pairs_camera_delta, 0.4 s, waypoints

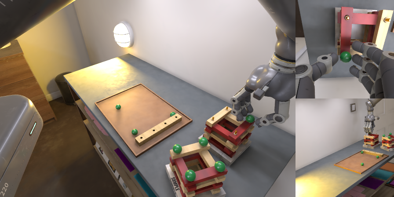R 332 54 531, 1 75 66, -60 -52 60, 28, tips 0 -26 176, 30 22 177, 0 26 179, -30 23 178. Base. Camera 531, -6 -80 -60

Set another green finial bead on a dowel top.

position x=-16 y=-27 z=-11 grip=-1 thumb thumb_x=+0 thumb_y=+0 thumb_z=+0 index index_x=+0 index_y=+2 index_z=+1 middle middle_x=+0 middle_y=-1 middle_z=-1 ring ring_x=+0 ring_y=+1 ring_z=+0 | base forward=+0 left=+0 turn_left=+0.0
